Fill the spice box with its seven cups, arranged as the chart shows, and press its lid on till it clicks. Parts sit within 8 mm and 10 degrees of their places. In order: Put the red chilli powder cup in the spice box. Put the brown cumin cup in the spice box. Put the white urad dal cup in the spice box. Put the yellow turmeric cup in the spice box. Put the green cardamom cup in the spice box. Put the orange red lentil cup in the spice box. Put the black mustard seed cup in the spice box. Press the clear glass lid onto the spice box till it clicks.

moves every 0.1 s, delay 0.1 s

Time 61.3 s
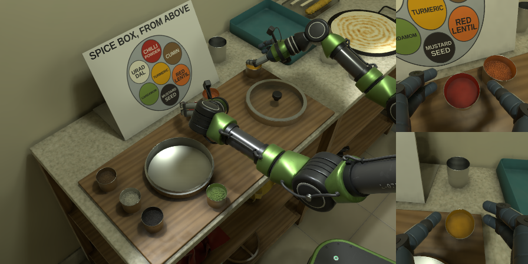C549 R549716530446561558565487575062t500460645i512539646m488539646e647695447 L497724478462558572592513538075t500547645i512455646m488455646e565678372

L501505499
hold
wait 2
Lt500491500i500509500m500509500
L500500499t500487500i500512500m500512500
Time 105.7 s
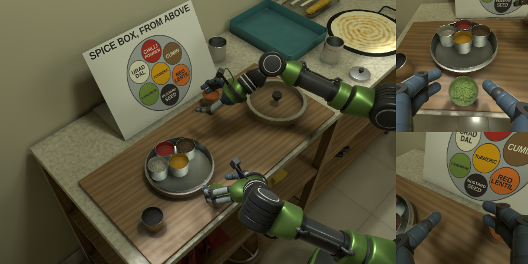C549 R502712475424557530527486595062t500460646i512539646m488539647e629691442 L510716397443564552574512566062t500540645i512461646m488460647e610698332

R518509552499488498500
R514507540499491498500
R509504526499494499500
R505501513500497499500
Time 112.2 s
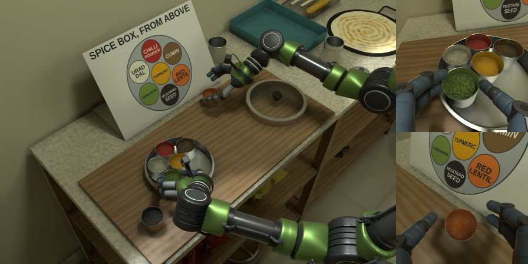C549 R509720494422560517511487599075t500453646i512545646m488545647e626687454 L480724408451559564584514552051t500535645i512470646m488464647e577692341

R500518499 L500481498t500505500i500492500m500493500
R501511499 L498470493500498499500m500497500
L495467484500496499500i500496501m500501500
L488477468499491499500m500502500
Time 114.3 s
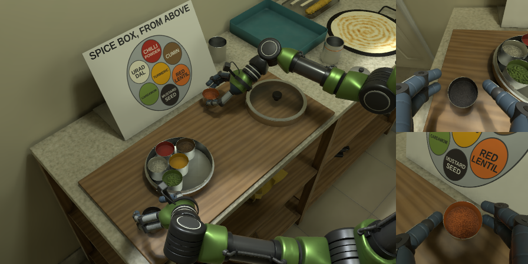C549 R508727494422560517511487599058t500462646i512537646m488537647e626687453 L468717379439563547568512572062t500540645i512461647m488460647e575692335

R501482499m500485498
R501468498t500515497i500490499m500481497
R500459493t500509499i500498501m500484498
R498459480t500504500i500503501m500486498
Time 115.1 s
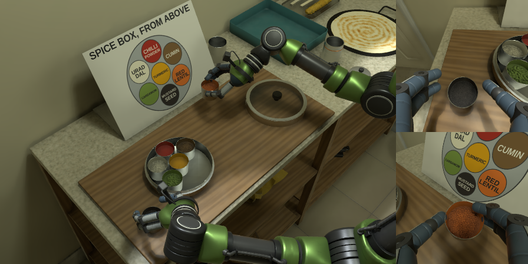C549 R507709483422560517511487598045t500468645i512524645m488536647e627689449 L468717379439563547568512572062t500540645i512461647m488460647e575692335

R493494437t500501500i500503501m500494499
R493497438t500502500m500493499
R493500438t500505500i500499500m500491499
R494503438t500507499i500497500m500491499
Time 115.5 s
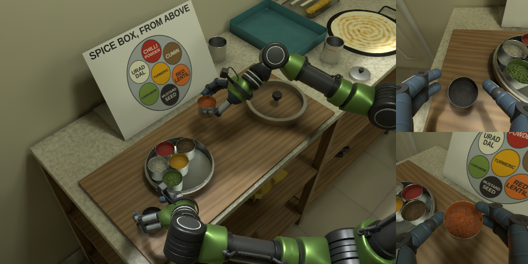C549 R504707462422560517512487598049t500466645i512529646m488535647e629691441 L468717379439563547568512572062t500540645i512461647m488460647e575692335

R494506438
R494507440t500506499i500499500m500493499
R495507445t500504500i500501500m500493499
R497505456t500502500i500503500m500494499
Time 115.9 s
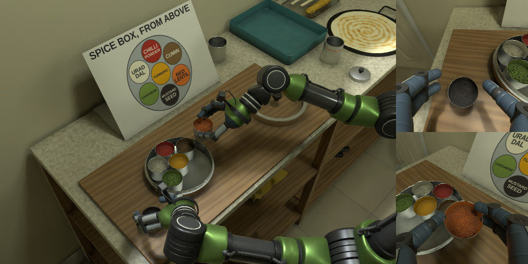C549 R501709440422560517512487598047t500467645i512526646m488535647e630692434 L468717379439563547568512572062t500540645i512461647m488460647e575692335

R498503469m500495499
R499501483t500502499
Ri500502500
Rt500503499i500501500m500494499
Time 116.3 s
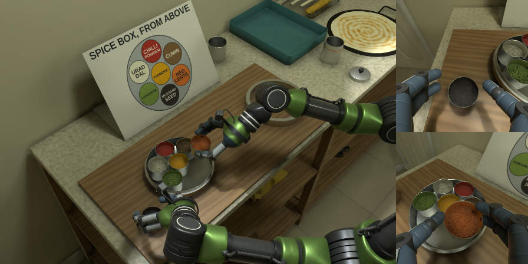C549 R499711427422560517512487598049t500466646i512529646m488535647e630692431 L468717379439563547568512572062t500540645i512461647m488460647e575692335

Rt500507499i500498500m500492499
R502499500t500510498i500494499m500489498
Rt500511498m500488498 L502499500
Rt500509498m500490498
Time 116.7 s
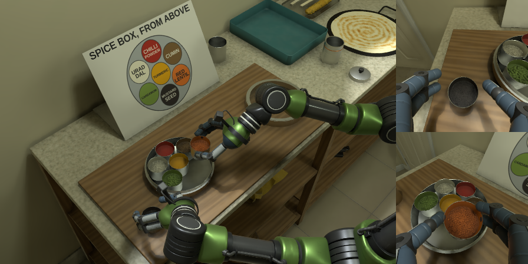C549 R499711427422560517511487598048t500466645i512529646m488535647e629692431 L468717379439563547568512572062t500540645i512461647m488460647e575692335

Rt500506500i500501500m500491499
R502499501t500503500i500503500m500492499
Rt500502500m500493499
Rt500502500i500504501m500494499
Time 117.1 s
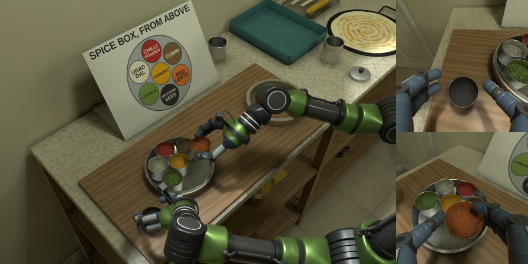C549 R499711427422560517511487599046t500467645i512525645m488536647e630692431 L468717379439563547568512572062t500540645i512461647m488460647e575692335

Rt500501500
Rt500502500
Rt500504499i500499500m500493499
R502503500t500506499m500492499
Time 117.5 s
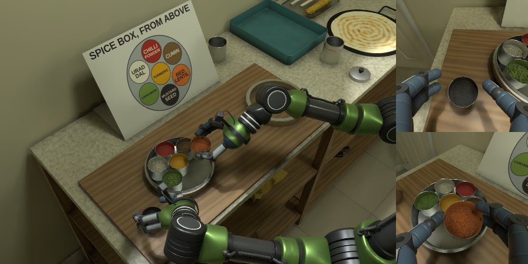C549 R499711427422560517511487599049t500466646i512529646m488535646e630692431 L468717379439563547568512572062t500540645i512461647m488460647e575692335

R502511500
R502521500
R501531499t500504500m500493500
R501532499
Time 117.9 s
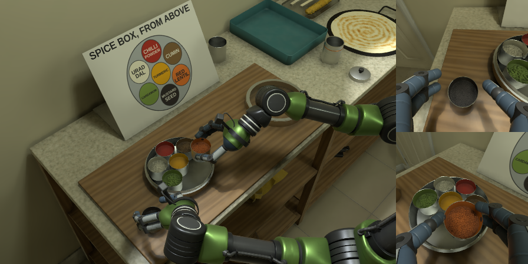C549 R499714427422560517511487598048t500467645i512528646m488535646e630693431 L468717379439563547568512572062t500540645i512461647m488460647e575692335

R501529500t500503500i500501500m500494500
R501519500t500502499m500495499
R501510500i500502500
hold
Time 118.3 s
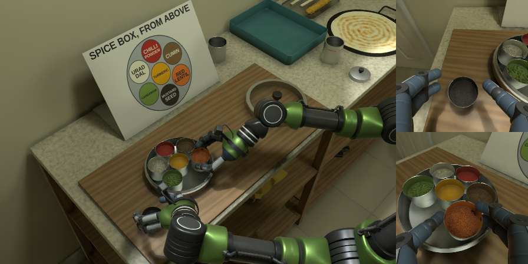C549 R499725427422560517511487598048t500466646i512528646m488535647e631693431 L468717379439563547568512572062t500540645i512461647m488460647e575692335

Rt500504500m500494499
Rt500507500i500497500m500492499
Rt500510498i500495499m500489498
Rt500505499i500498499m500495499 L501501501t500507500i500493500m500494500
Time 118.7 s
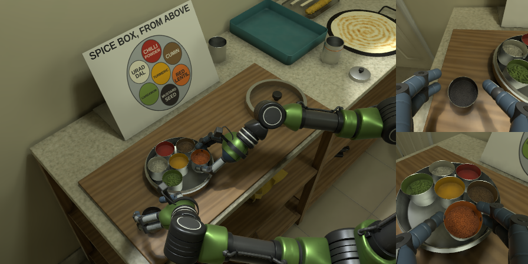C549 R499726427422560517511487599049t500466646i512529646m488535647e631693431 L468717379439563547568512572062t500540645i512461647m488460647e575692335

Rt500499500i500502500m500499500 L502506501
R502498501t500497500i500505501m500501500 L502512501m500494500
Rt500496500i500506501m500502500 L503519500
R501493501t500495500i500506500m500504500 L503521500
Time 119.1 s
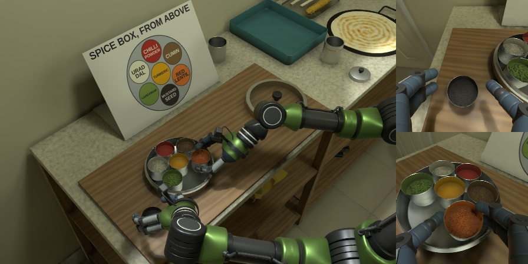C549 R499726427422560517511487599050t500465645i512529646m488536647e631693431 L468719379439563547568512572074t500546645i512455647m488455647e576692335

R501485500t500495500i500508500m500504500 L503519500
R504474503t500497500i500507500m500502500 L502512500
R510465508 L501506500
R520466519500502499500
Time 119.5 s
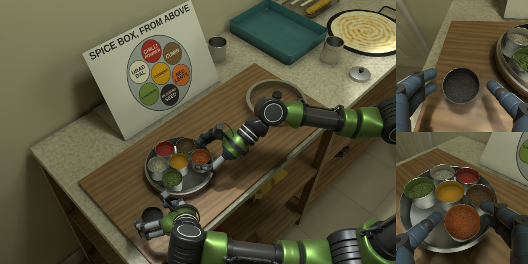C549 R499721427422560517511487599060t500460645i512536646m488539647e631693431 L468726379439563547568512572075t500547645i512455647m488454647e577693335

R532475533501503499500
R543485543501504498500
R548490548501504499500
R549492549501504499500
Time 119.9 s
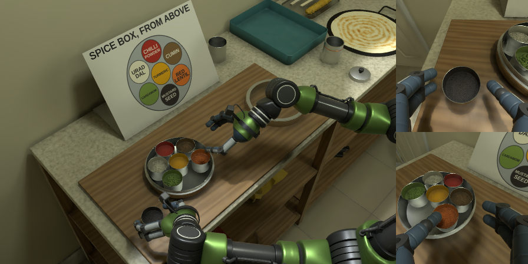C549 R509712436423561519514486598061t500460645i512538646m488539647e638695432 L468726379439563547568512572075t500547645i512455647m488454647e577693335

R549494549502505499500
R548496549502505498500
R549498549502505498500
R549501549502504498500
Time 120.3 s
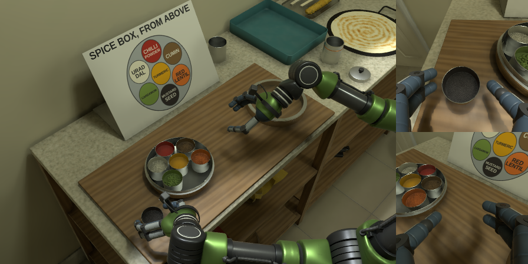C549 R526710453425562524518485597062t500460645i512539646m488539647e650697433 L468726379439563547568512572075t500547645i512455647m488454647e577693335

R549505549502504499500
R549507549502505499500
R548509549502505499500
R548509548502505498500
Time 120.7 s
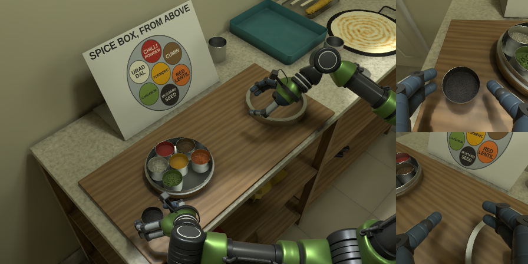C549 R543711470427562529523482596062t500460645i512539646m488539647e660698431 L468726379439563547568512572075t500547645i512455647m488454647e577693335

R546509547501505498500
R540508541501504498500
R531506532501503499500
R521504520501502499500
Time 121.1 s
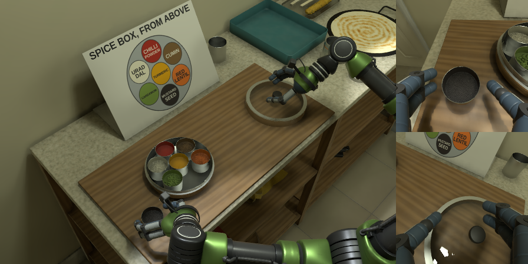C549 R559714486430563533527481594062t500460645i512539646m488539647e664698428 L468726379439563547568512572075t500547645i512455647m488454647e577693335

R511502510
hold
hold
R501499500
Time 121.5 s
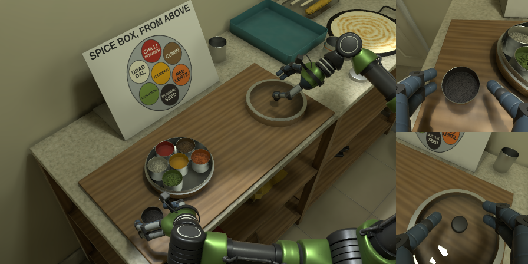C549 R564715491431564535529480594062t500460645i512539646m488539647e664698427 L468726379439563547568512572075t500547645i512455647m488454647e577693335

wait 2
Lt500496500i500504500m500504500
L501500500t500488500i500512500m500512500
Lt500488500
Lt500499500i500501500m500501500
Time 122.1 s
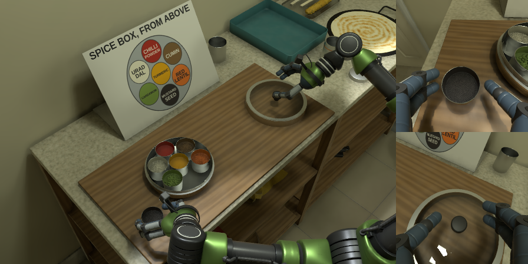C549 R564715491431564535529480594062t500460645i512539646m488539647e664698427 L468726379439563547568512572063t500540646i512461647m488460647e577693335

Lt500494499i500505499m500505499
L501498500t500487497i500510498m500510498
L501492500t500479495i500516497m500517497
L501483500i500513498
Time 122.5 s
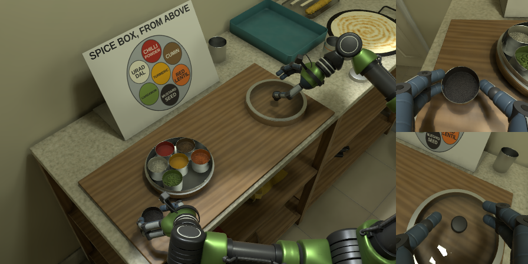C549 R564715491431564535529480594062t500460645i512539646m488539647e664698427 L468726379439563547568512572049t500533644i512469646m488465646e577693335

L502470500t500484497i500509499m500518497
L504461503t500490499i500502500m500515498
L512460513501502501500t500495500i500497501m500513498
L521465524502504501500t500498500i500494501m500511499
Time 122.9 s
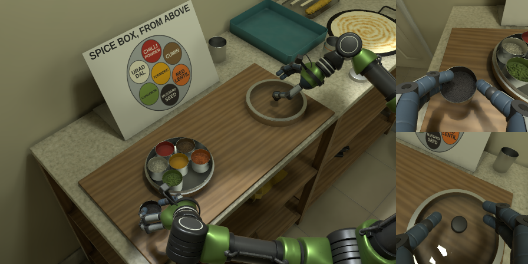C549 R564715491431564535529480594062t500460645i512539646m488539647e664698427 L469716380439563547568512572042t500529644i512479644m488463647e576693335

L530476535502506502500t500499500i500494501m500510499
L535486541502507502500t500499500i500494501m500508499
L538495545502507502500t500499500m500507499
L538500546502507502500i500496501m500506499
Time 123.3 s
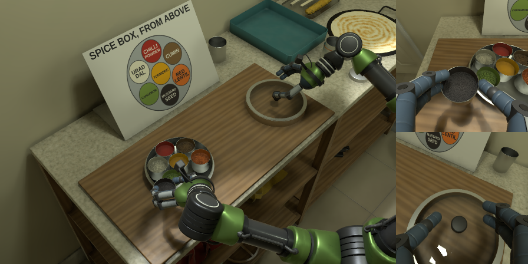C549 R564715491431564535529480594062t500460645i512539646m488539647e664698427 L479709392441561552573513568047t500533645i512472646m488464647e581694337

L536503544502507502500t500499500
L533505539502507502500t500497499i500499500m500507499
L527504531502506502500t500495499i500501500
L520504522t500493499i500503499m500508499
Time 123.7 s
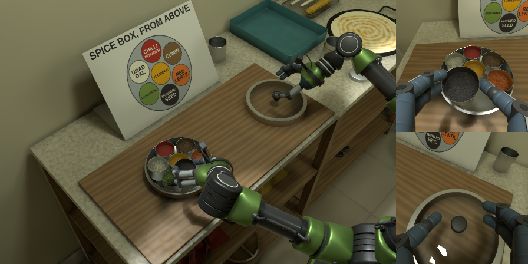C549 R564715491431564535529480594062t500460645i512539646m488539647e664698427 L491710407444559558577513562049t500534645i512470646m488465647e588696339

L511501512501502501500t500492499i500504500m500509499
hold
Lt500495499i500501500m500508499
Lt500497500i500498500m500507499
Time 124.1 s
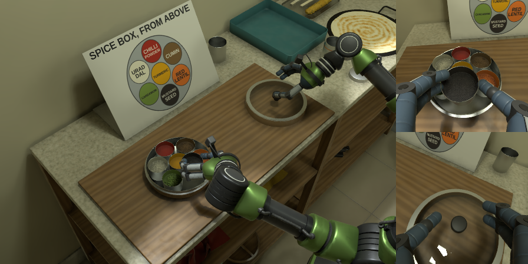C549 R564715491431564535529480594062t500460645i512539646m488539647e664698427 L495711412445558560579513560046t500532645i512473646m488465647e591696339

Lt500498500i500497500m500506499
L502501500t500499500i500497500m500505499
L503507500i500497501
L504516500
L504526499t500496499i500499500m500506499
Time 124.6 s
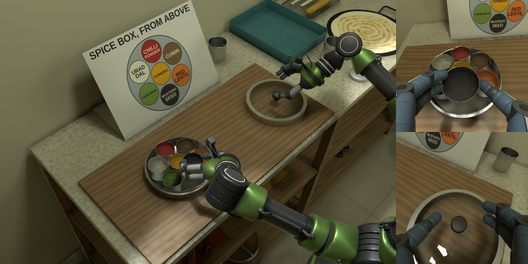C549 R564715491431564535529480594062t500460645i512539646m488539647e664698427 L495711412445558560579513560049t500534646i512470646m488465647e591696339

L503533499t500494499i500502499m500507499
L502532499i500503499
L501526500t500494499
L501515500
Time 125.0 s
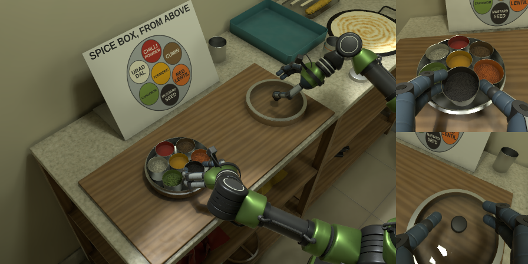C549 R564715491431564535529480594062t500460645i512539646m488539647e664698427 L496722412445558560579513560048t500533645i512471646m488465647e594697338

Lt500495499m500506499
Lt500496499i500499500
Lt500497500m500505500
Lt500498500
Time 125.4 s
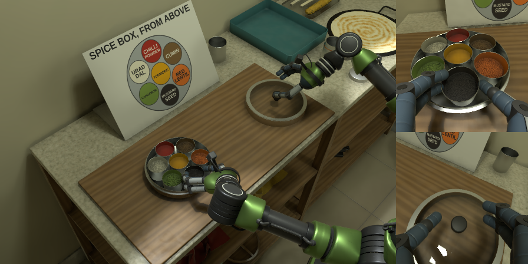C549 R564715491431564535529480594062t500460645i512539646m488539647e664698427 L496726412445558560579513560047t500533645i512472646m488465646e594697338

R501500500t500504500i500496500m500496500 Lm500504500
R500505499t500505500i500495500m500495500 Lt500499500m500501500
R500510499t500505500m500495500 Lt500500499m500499500
R500518499t500501500i500500501m500499500 Lt500502500i500498500m500498500
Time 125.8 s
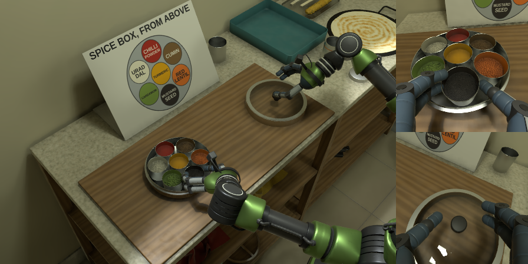C549 R564716491431564535529480594057t500463645i512536646m488537647e664698427 L496726412445558560579513560049t500533646i512471646m488465647e594697338

R500522499t500506499i500495500m500495499 L501497499t500503500i500496500m500497500
R500522499t500502500i500497500m500497500 L501490499t500504500i500495500m500496500
R500518499t500509499i500493499m500493499 L502480499t500505500i500492501m500496500
R500511499t500499500i500499500m500499500 L507468496m500499500
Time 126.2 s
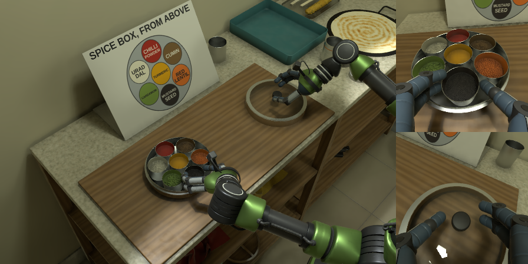C549 R563723491431564535529480594048t500468645i512532647m488533646e665698426 L496725412445558560579513560054t500536645i512468646m488462647e594697338

Ri500501500 L515461492500500499500
L530465483498499498500
L544473476497498497500i500499500
L553481471497497497500
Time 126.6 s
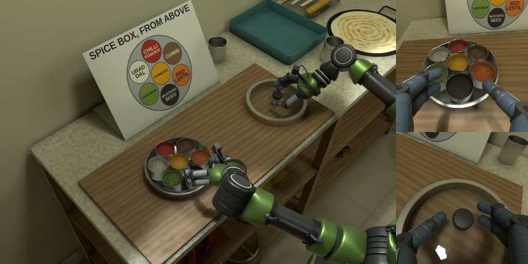C549 R563725491431564535529480594047t500467645i512531646m488531646e665698426 L500713409445559560579513560061t500540645i512462647m488460647e597697337

L552485471497497497500
L543488476497498497500
L532492483
L518495490
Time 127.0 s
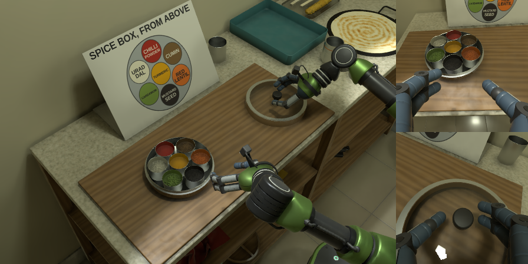C549 R563725491431564535529480594048t500467645i512532646m488531646e665698426 L518707399445563555577512562062t500540645i512462647m488460647e612698332

hold
hold
hold
hold
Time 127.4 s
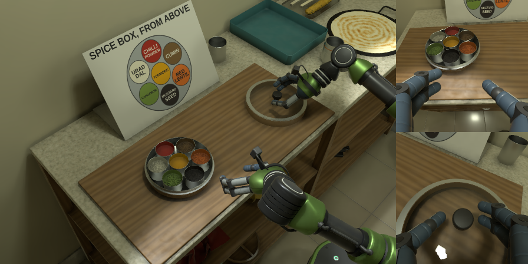C549 R563725491431564535529480594048t500467645i512532646m488531646e665698426 L522706397446564555577512562062t500540645i512462647m488460647e616698331

hold
hold
R500499499
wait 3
Rt500503500i500496500m500496500
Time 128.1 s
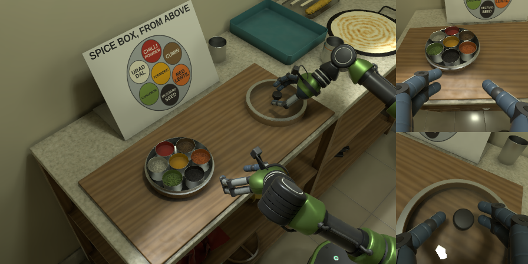C549 R563725491431564535529480594048t500467645i512532646m488531646e665698426 L522706397446564555577512562062t500540645i512462647m488460647e616698331

R501500500t500511500i500488500m500489500
Rm500488500
Rt500511500i500489500m500490500
R501500499t500502500i500498500m500498500
Rt500507498i500495498m500494498
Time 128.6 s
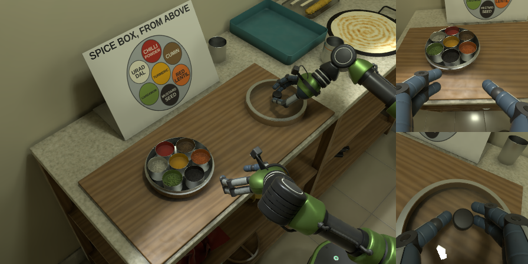C549 R563725491431564535529480594027t500477645i512521647m488522647e665698426 L522706397446564555577512562062t500540645i512462647m488460647e616698331

Rt500514494i500490496m500488495
R501498499t500519492i500486495m500483494
R501491499t500516493i500490496
R501481500t500517493i500492497m500479493
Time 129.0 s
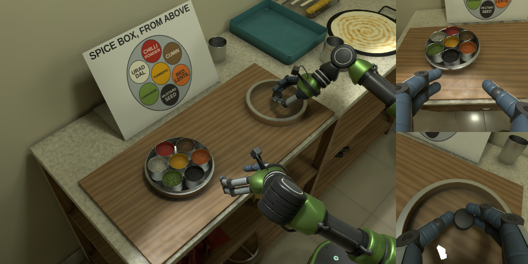C549 R563726491431564535529480594019t500481644i512512643m488522646e665698426 L522706397446564555577512562062t500540645i512462647m488460647e616698331

R499467499i500494498m500478493
R495457495t500516494m500477492
R484458484500498500500
R471466473500496500500
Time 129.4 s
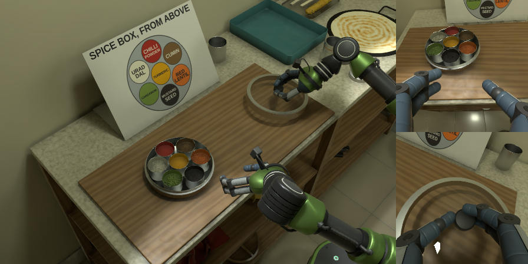C549 R563719491431564535529480594016t500483643i512509643m488523647e664698427 L522706397446564555577512562062t500540645i512462647m488460647e616698330

R461478464500494500500
R455486460500494501500
R453492458500494501500
R453493457500494501500
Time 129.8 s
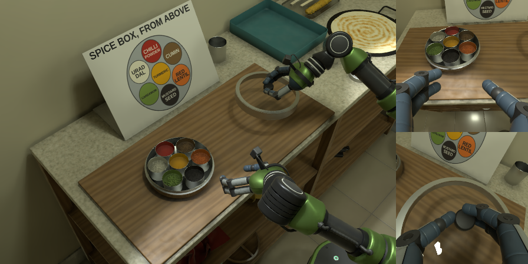C549 R550708480430564531524480595016t500483643i512509643m488523647e659698431 L522706397446564555577512562062t500540645i512462647m488460647e616698331

R453493457500493500500
R453494457500493500500
R452495457500493500500
R452497457500493501500i500494497m500476491
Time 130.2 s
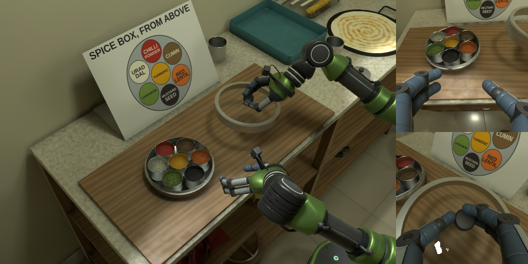C549 R533706465428564526517479596016t500483643i512509643m488523647e650697435 L522706397446564555577512562062t500540645i512462647m488460647e616698330

R453499457500493501500
R453502457500493501500
R453503457500494500500
R453504457500494500500
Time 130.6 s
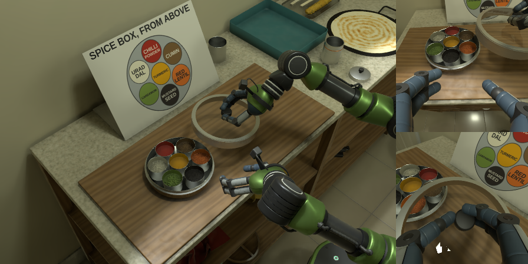C549 R516706451426564520509479597016t500483643i512508643m488523647e638695436 L522706397446564555577512562062t500540645i512462647m488460647e616698330

R453504458500494500500
R453505458499493501500t500515495
R455504460499493501500
R459504463500494500500
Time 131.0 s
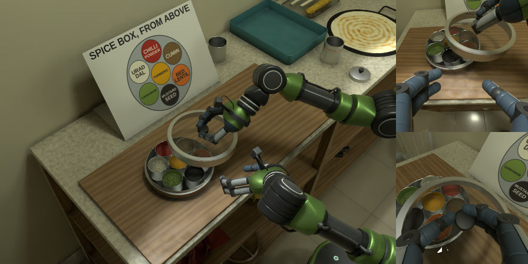C549 R498708436424564515502479598016t500483643i512508643m488523647e624690434 L522706397446564555577512562062t500540645i512462647m488460647e616698330

R467503470500495500500
R476502479
R487500488
R496499495500499501500
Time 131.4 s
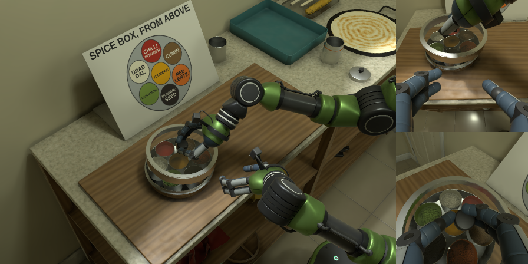C549 R485710424424564510496480598016t500483644i512508643m488523647e613684432 L522706396446564555577512562062t500540645i512462647m488460647e616698330

hold
hold
R501498501t500514495
R501499501
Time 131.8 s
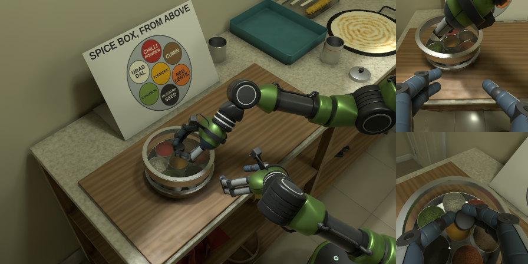C549 R484710423423563510495480598016t500483644i512508643m488523647e611683431 L522706396446564555577512562062t500540645i512462647m488460647e616698330

R501506501
R501513501
R502517501
R502516501i500495498m500477492
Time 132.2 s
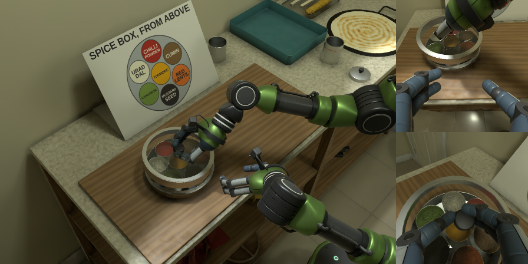C549 R483712423423563510495480598016t500482644i512508643m488522647e611683431 L522706396446564555577512562062t500540645i512462647m488460647e616698330

R502513500t500513496
R502512500
R501511500
R502511501t500513495i500498498m500482493
